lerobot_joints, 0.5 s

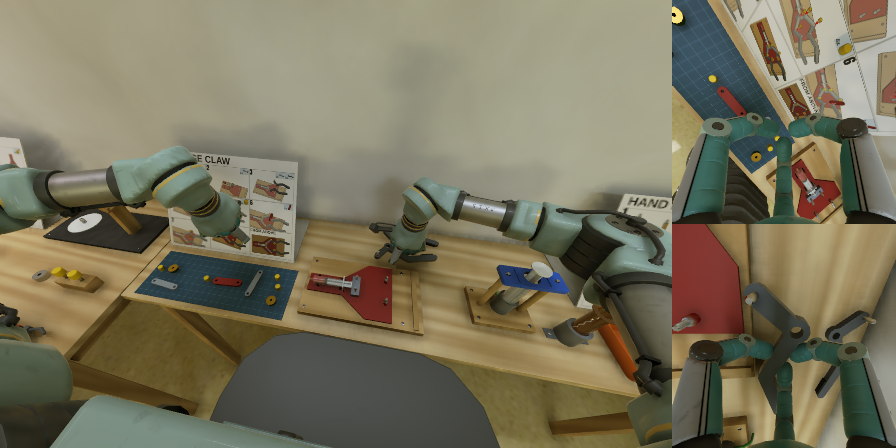R joints 82 26 -94 94 -133 93 -112, 547 -97 43, 15 3 -99, 89 -44 12, 18, tips 0 -21 132, 12 8 132, -13 8 132. L joints 100 68 -97 134 -141 103 36, 442 329 170, 39 11 -92, 92 1 39, 12, tips 0 14 132, 12 -7 133, -12 -7 133. Torso joints 343. Base. Camera 107 16 579, 70 12 -71, 17 -98 0
{"right_j1.pos": 82.1, "right_j2.pos": 26.2, "right_j3.pos": -94.1, "right_j4.pos": 93.7, "right_j5.pos": -132.9, "right_j6.pos": 93.2, "right_j7.pos": -112.4, "right_grip.pos": 13, "right_thumb_x.pos": 0.0, "right_thumb_y.pos": -21.2, "right_thumb_z.pos": 131.9, "right_index_x.pos": 12.0, "right_index_y.pos": 8.0, "right_index_z.pos": 131.7, "right_middle_x.pos": -12.6, "right_middle_y.pos": 8.3, "right_middle_z.pos": 132.0, "left_j1.pos": 100.4, "left_j2.pos": 67.8, "left_j3.pos": -97.3, "left_j4.pos": 133.7, "left_j5.pos": -141.5, "left_j6.pos": 103.1, "left_j7.pos": 36.3, "left_grip.pos": 9, "left_thumb_x.pos": 0.0, "left_thumb_y.pos": 14.3, "left_thumb_z.pos": 132.4, "left_index_x.pos": 12.2, "left_index_y.pos": -7.1, "left_index_z.pos": 132.6, "left_middle_x.pos": -12.4, "left_middle_y.pos": -7.1, "left_middle_z.pos": 132.8, "t1.pos": 343.5, "forward.pos": 0.0, "left.pos": 0.0, "turn_left.pos": 0.0}

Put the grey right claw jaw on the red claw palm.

{"right_j1.pos": 82.3, "right_j2.pos": 34.9, "right_j3.pos": -95.4, "right_j4.pos": 127.4, "right_j5.pos": -153.5, "right_j6.pos": 98.0, "right_j7.pos": -87.6, "right_grip.pos": 2, "right_thumb_x.pos": 0.0, "right_thumb_y.pos": -18.1, "right_thumb_z.pos": 130.5, "right_index_x.pos": 11.0, "right_index_y.pos": 4.1, "right_index_z.pos": 129.8, "right_middle_x.pos": -11.3, "right_middle_y.pos": 5.7, "right_middle_z.pos": 130.9, "left_j1.pos": 100.1, "left_j2.pos": 67.8, "left_j3.pos": -97.4, "left_j4.pos": 133.5, "left_j5.pos": -141.7, "left_j6.pos": 102.8, "left_j7.pos": 36.4, "left_grip.pos": 9, "left_thumb_x.pos": 0.0, "left_thumb_y.pos": 13.7, "left_thumb_z.pos": 131.7, "left_index_x.pos": 12.1, "left_index_y.pos": -6.8, "left_index_z.pos": 133.1, "left_middle_x.pos": -12.3, "left_middle_y.pos": -6.8, "left_middle_z.pos": 133.2, "t1.pos": 345.3, "forward.pos": 0.0, "left.pos": 0.0, "turn_left.pos": 0.0}
